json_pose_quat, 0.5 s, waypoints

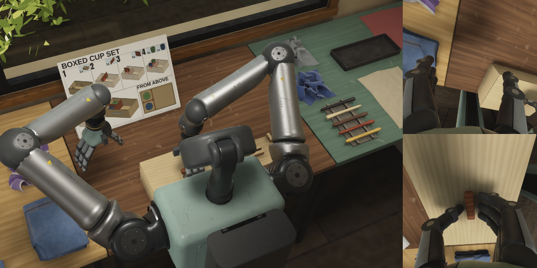R 362 -64 122, -2 0 -100, -100 -1 2, 26, tips 0 -21 144, 23 23 146, 0 23 146, -23 23 146. L 482 199 196, 1 -1 -100, 23 -97 1, 126, tips 0 76 145, 23 -74 147, 0 -74 147, -23 -74 147. Base. Camera -525 382 1554, 55 -30 -78, -42 -91 5
{"right": {"position": [0.362, -0.064, 0.122], "rotation": [0.004, 0.711, -0.703, -0.006], "gripper": 0.026, "thumb": [0.000, -0.021, 0.144], "index": [0.023, 0.023, 0.146], "middle": [0.000, 0.023, 0.146], "ring": [-0.023, 0.023, 0.146]}, "left": {"position": [0.482, 0.199, 0.196], "rotation": [0.004, 0.993, 0.118, 0.003], "gripper": 0.126, "thumb": [0.000, 0.076, 0.145], "index": [0.023, -0.074, 0.147], "middle": [0.000, -0.074, 0.147], "ring": [-0.023, -0.074, 0.147]}, "base": [0.000, 0.000, 0.000]}

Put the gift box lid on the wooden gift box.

{"right": {"position": [0.362, -0.065, 0.121], "rotation": [0.005, 0.711, -0.703, -0.007], "gripper": 0.021, "thumb": [0.000, -0.012, 0.141], "index": [0.023, 0.020, 0.145], "middle": [0.000, 0.019, 0.145], "ring": [-0.023, 0.020, 0.145]}, "left": {"thumb": [0.000, 0.075, 0.145], "ring": [-0.023, -0.073, 0.147]}}
